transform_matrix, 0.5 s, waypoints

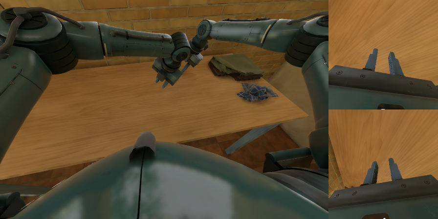R 628 -170 159, 23 36 -90, -67 -61 -42, 29. L 520 -54 162, 37 23 -90, -61 -67 -43, 29. Base. Head -8 52. Camera 104 -11 493, 61 -9 -79, -14 -99 0
right matrix: 0.704 -0.671 0.234 0.628 -0.704 -0.612 0.362 -0.170 -0.100 -0.419 -0.902 0.159; gripper: 0.029
left matrix: 0.703 -0.605 0.373 0.520 -0.703 -0.672 0.233 -0.054 0.109 -0.426 -0.898 0.162; gripper: 0.029
base: 0.000 0.000 0.000
head: -0.140 0.908

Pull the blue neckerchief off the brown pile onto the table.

right matrix: 0.704 -0.671 0.234 0.628 -0.704 -0.612 0.361 -0.170 -0.099 -0.418 -0.903 0.159
left matrix: 0.703 -0.606 0.373 0.520 -0.703 -0.673 0.232 -0.053 0.110 -0.425 -0.898 0.162
base: -0.004 -0.025 -0.026
